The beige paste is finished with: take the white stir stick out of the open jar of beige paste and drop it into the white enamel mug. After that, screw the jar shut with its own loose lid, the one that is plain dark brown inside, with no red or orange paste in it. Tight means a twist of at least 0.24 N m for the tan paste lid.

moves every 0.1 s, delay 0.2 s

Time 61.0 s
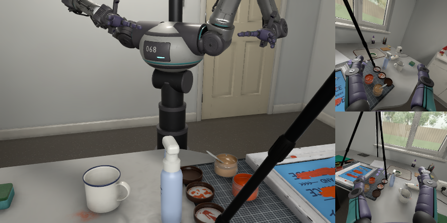C520 R468517473549507413416476450083t500450596i508549597m492549597e413500552 L562526465441507419420482557083t500550596i508451597m492451597e556478492

hold
L497502500503503499500t500496500i500504500m500504500
L492506500506507498500t500493500i500507500m500507500
L492507500506507498500t500490500i500510500m500510500
Lt500489500i500511500m500511500
Lt500491500i500511500m500511500
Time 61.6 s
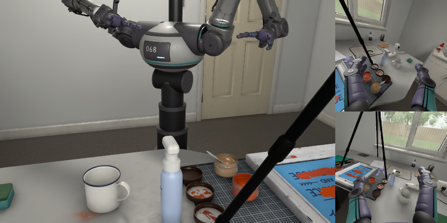C520 R468517473549507413416476450083t500450596i508549597m492549597e413500552 L560528465436513424424480561074t500543596i508458597m492458597e554478491

Lt500493500i500511500m500511500
Lt500495500i500511500m500511500
L499500500501501500500t500495500i500511500m500511500
L496503501504504499500t500494500i500512500m500512500
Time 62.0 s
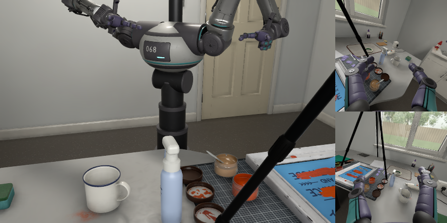C520 R468517473549507413416476450083t500450596i508549597m492549597e413500552 L559528465435514425424480562052t500534596i508471597m492471597e554478491

L490509502509509497500t500492500i500510500m500510500e493500496
L484516504516516493500t500492500i500505500m500505500e489500495
L479523508522523489500t500492500i500504500m500504500e484500492
L479530514528529484500t500495500e480501490
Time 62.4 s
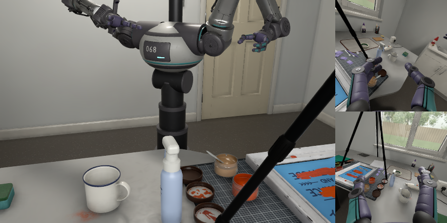C520 R468517473549507413416476450083t500450596i508549597m492549597e413500552 L555532466427527437432474568033t500526596i508482597m492482597e551478489

L485534521533534478500t500494500e475503488
L495535527534539470500t500497499i500502499m500502499e471505487
L509533527533544463500t500490497i500507498m500507498e467507486
L524528520529548457500t500498500i500499500m500499500e465510486
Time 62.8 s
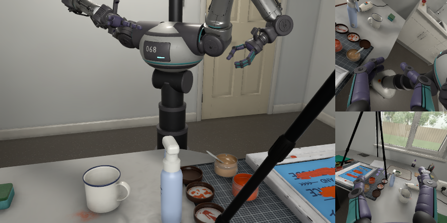C520 R468517473549507413416476450083t500450596i508549597m492549597e413500552 L549547476427568497458458580024t500519596i508484597m492484597e541479484

L536521506523553453500i500498500m500498500e462513487
L540514485516558453500t500502501e461516488
L534511461508563458500e461520490
L517513440503567467500e461522493
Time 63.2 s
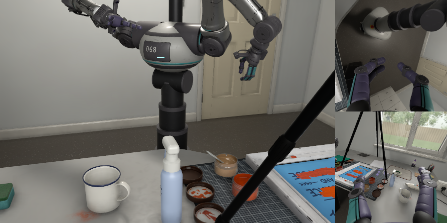C520 R468517473549507413416476450083t500450596i508549597m492549597e413500552 L564557479507584554490447584021t500517596i508484596m492484596e526485478

L493519428500568478500e463524495
L468529428499567489500e466524498
L446540440501563499500e470524501
L432547458504556507500e474523503
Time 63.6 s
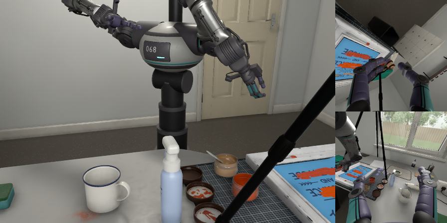C520 R468517473549507413416476450083t500450596i508549597m492549597e413500552 L563565450572569510548441564022t500517596i508484596m492484596e510495476

L427548477507549512500e478520504
L431545494510540513500e482517504
L442539506510531512500e486515504
L456529510509522510500
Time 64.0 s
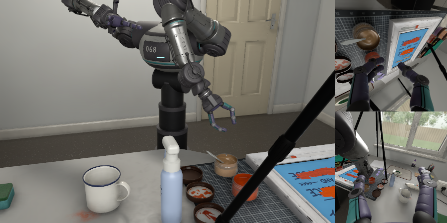C520 R468517473549507413416476450083t500450596i508549597m492549597e413500552 L533586438552579469585447507022t500517596i508484596m492484596e500503478

L472518509506514507500
L487508505503507504500
L497502502501502501500
hold
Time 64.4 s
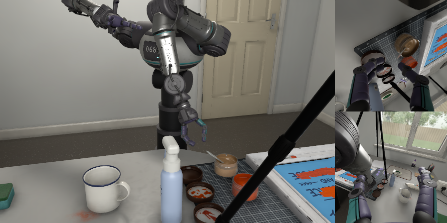C520 R468517473549507413416476450083t500450596i508549597m492549597e413500552 L519595442536587466589457482022t500517596i508484596m492484596e497507479

hold
hold
hold
hold
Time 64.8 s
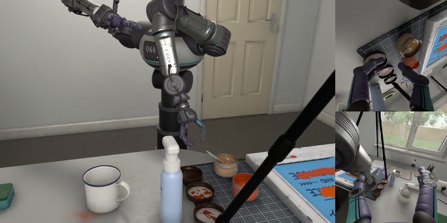C520 R468517473549507413416476450083t500450596i508549597m492549597e413500552 L519595442536587467588457482022t500517596i508484596m492484596e497507479

hold
hold
L506504496
L513509492
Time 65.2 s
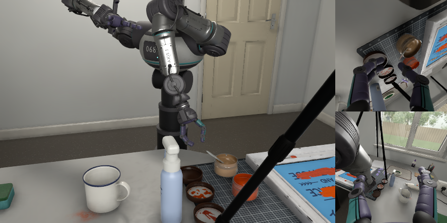C520 R468517473549507413416476450083t500450596i508549597m492549597e413500552 L519595442536587467588457482022t500517596i508484596m492484596e497507479

L518512489500499500500
L519513489t500498500i500501500m500501500
L515510492t500496500i500504500m500504500
L509506496t500496500
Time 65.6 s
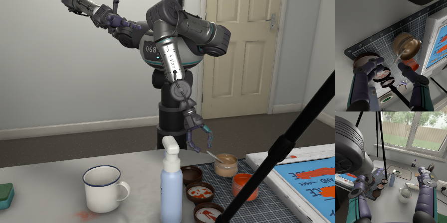C520 R468517473549507413416476450083t500450596i508549597m492549597e413500552 L526599438536587467589457483022t500517596i508484596m492484596e497513475

L504502498t500498500i500501500m500501500
Lt500494498i500504499m500504499
Lt500499500i500502500m500502500
Lt500496499i500503500m500503500
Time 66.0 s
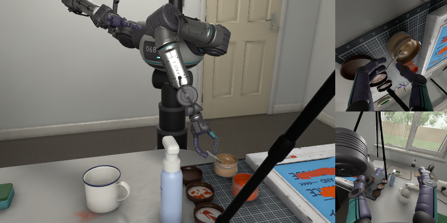C520 R468517473549507413416476450083t500450596i508549597m492549597e413500552 L528601436536587467589457483014t500512596i508487596m492487596e497515473

Lt500501501i500499501m500499501
Lt500497501i500503501m500503501
Lt500497500i500504500m500504500
Lt500495500i500505500m500505500
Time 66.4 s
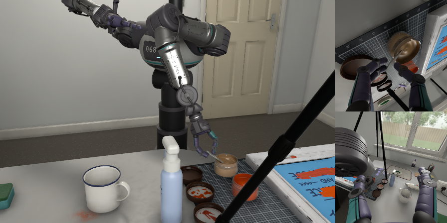C520 R468517473549507413416476450083t500450596i508549597m492549597e413500552 L528601436536587467589457483011t500510596i508488597m492488597e497515473

Lt500495500i500506500m500506500
Lt500496500i500505500m500505500
Lt500496500i500505500m500505500
Lt500497498i500503498m500502498
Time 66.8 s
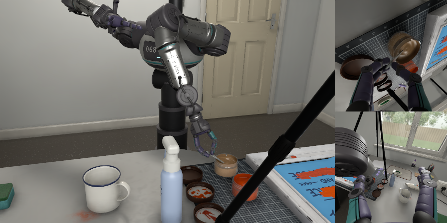C520 R468517473549507413416476450083t500450596i508549597m492549597e413500552 L528601436536587467589457483000t500505596i508494597m492495597e497515473

Lt500493496i500506497m500504497
Lt500489493i500509495m500507496
Li500508496
Li500508496
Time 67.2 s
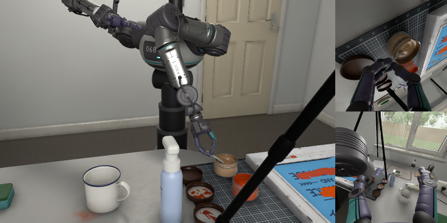C520 R468517473549507413416476450083t500450596i508549597m492549597e413500552 L528601436536587467589457483000t500503595i508496596m492498595e497515473

Lt500491496
hold
hold
L499496501t500491495i500508496
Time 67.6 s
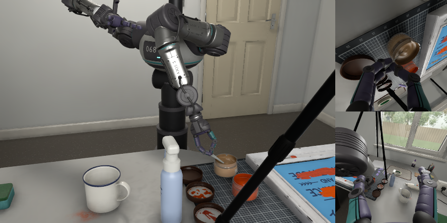C520 R468517473549507413416476450083t500450596i508549597m492549597e413500552 L528601436536587467589457483000t500502595i508496596m492499595e497515473

L496491501m500505498
L493484501
L491476502
L490468502
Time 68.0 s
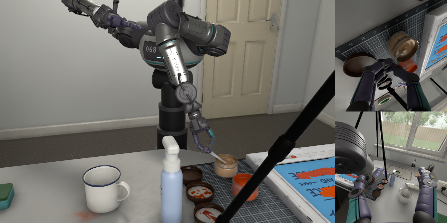C520 R468517473549507413416476450083t500450596i508549597m492549597e413500552 L526597437536587467589457483000t500502595i508497596m492499595e499511474

L489463502500500501500
L486463499500498503500
L483468496499496505500
L479478490499494509500
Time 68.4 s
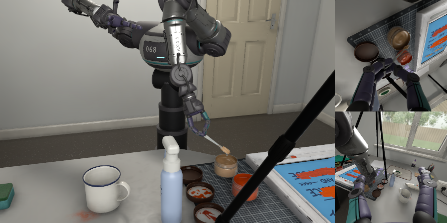C520 R468517473549507413416476450083t500450596i508549597m492549597e413500552 L521582437535588467590459484000t500502595i508497596m492499595e509495476

L475488486498492512500
L472494484498490514500
L472496483498490514500
L472496483498490515500
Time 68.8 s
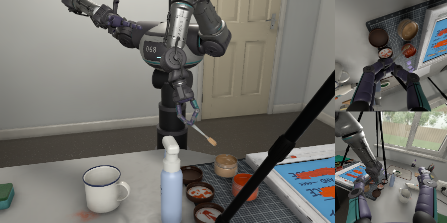C520 R468517473549507413416476450083t500450596i508549597m492549597e413500552 L511576432524592468596473496000t500502595i508497596m492499595e516492474

L472496483498490515500
L472496483498490515500
L472497483498490515500
L471496483497490515500
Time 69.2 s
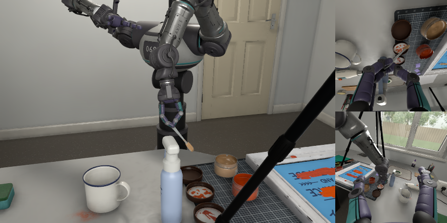C520 R468517473549507413416476450083t500450596i508549597m492549597e413500552 L498574425508595469599495511000t500502595i508497596m492499595e519495470

L471496483497490515500
L472496483498490514500
L472497483498490514500
L472497483498490515500
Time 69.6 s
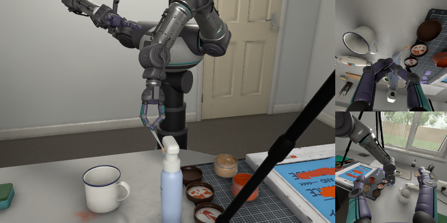C520 R468517473549507413416476450083t500450596i508549597m492549597e413500552 L486573417493594466595517525000t500502595i508497596m492499595e517500466

L472496484497491515500
L472496484497490515500
L472496484498490515500
L473497484498491514500
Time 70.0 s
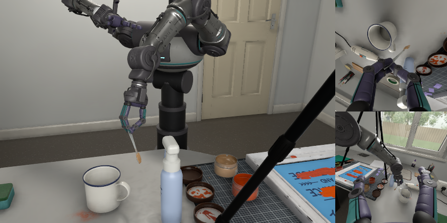C520 R468517473549507413416476450083t500450596i508549597m492549597e413500552 L473571410478589460584538538000t500502595i508497596m492499595e514506464

L475497485498491513500
L480497489498493510500
L488498493499496507500
L494499497
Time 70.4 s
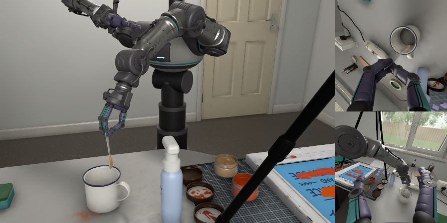C520 R468517473549507413416476450083t500450596i508549597m492549597e413500552 L462570404467583455570553547000t500502595i508497596m492499595e510514462

hold
L500500500
hold
hold
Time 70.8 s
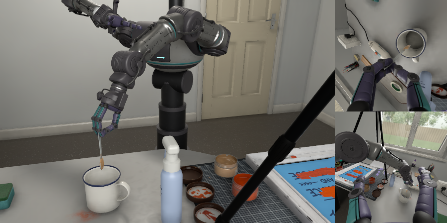C520 R468517473549507413416476450083t500450596i508549597m492549597e413500552 L461570403466582454568555548000t500502595i508497596m492499595e510516462

hold
hold
hold
L500508499
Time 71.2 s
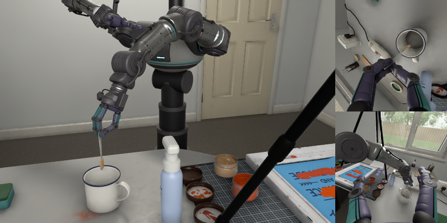C520 R468517473549507413416476450083t500450596i508549597m492549597e413500552 L461570403466582454568555548000t500502595i508497596m492499595e510516462

L500519498
L500531497
L499538497
L499534497
